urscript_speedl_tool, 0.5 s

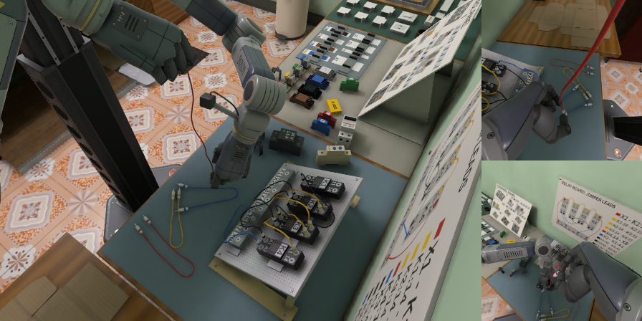R -120 329 433, 13 93 33, 94 0 -35, 0, tips 18 39 106, 19 50 108, 6 45 63, -10 43 56, -22 42 51. L -95 637 447, -44 82 36, 14 -34 93, 10, tips 18 -29 106, 18 -65 108, 7 -44 74, -10 -40 66, -21 -39 59. Base. Camera 734, -4 80 59, 100 5 0

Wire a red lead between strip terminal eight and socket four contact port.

speedl(in_tool([0.000, 0.000, 0.000, 0.00, 0.00, 0.00]), a=5) # right
rq_move(254) # right
set_thumb([0.000, 0.000, 0.000]) # right
set_index([0.000, 0.000, 0.000]) # right
set_middle([0.000, 0.000, 0.000]) # right
set_ring([0.000, 0.000, 0.000]) # right
set_little([0.000, 0.000, 0.000]) # right
speedl(in_tool([0.002, -0.006, 0.009, 0.00, 0.00, 0.00]), a=5) # left
rq_move(229) # left
set_thumb([0.000, 0.000, 0.000]) # left
set_index([0.000, 0.000, 0.000]) # left
set_middle([0.000, 0.000, 0.000]) # left
set_ring([0.000, 0.000, 0.000]) # left
set_little([0.000, 0.000, 0.000]) # left
set_base([0.000, 0.000, 0.000])
